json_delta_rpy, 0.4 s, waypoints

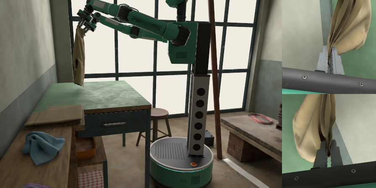R 880 -102 1295, 42 62 -66, 81 7 58, 8. L 863 33 1335, 57 -1 -82, -82 -7 -57, 6. Base. Camera 203 1714 1225, 9 -96 -25, -100 -10 1

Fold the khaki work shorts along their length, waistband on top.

{"right": {"position": {"x": 29.9, "y": 8.4, "z": 0.8}, "rotation": {"roll": 0.2, "pitch": -2.2, "yaw": -0.3}, "grip": 0.05}, "left": {"position": {"x": 29.4, "y": 9.0, "z": -0.6}, "rotation": {"roll": 0.4, "pitch": -2.3, "yaw": -0.1}, "grip": 0.03}, "base": {"forward": -0.1, "left": 0.0, "turn_left": 0.0}}
